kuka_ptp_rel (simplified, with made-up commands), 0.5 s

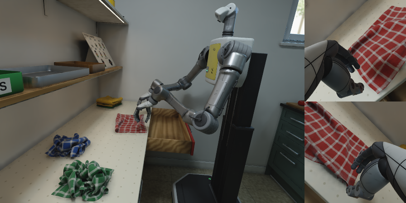R joints 16 43 -45 112 17 -64 46, 561 -231 874, -4 0 -100, 98 20 -4, 40, tips 14 23 134, 25 79 135, 6 79 136, -12 79 131. L joints 18 21 -48 111 0 -81 49, 548 81 894, 0 0 -100, -99 14 0, 34, tips 14 -25 134, 25 -75 135, 7 -76 135, -11 -76 131. Torso joints 864. Base. Camera 472 1138 1313, 2 -97 -26, -100 -4 7

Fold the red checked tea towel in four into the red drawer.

R: PTP_REL {A1 8.08, A2 -3.98, A3 -0.96, A4 -11.42, A5 2.77, A6 4.01, A7 -2.33}
R: GRIP(39.9)
L: PTP_REL {A1 -0.06, A2 0.01, A3 -0.03, A4 0.04, A5 -0.07, A6 0.02, A7 0.02}
L: GRIP(34.0)
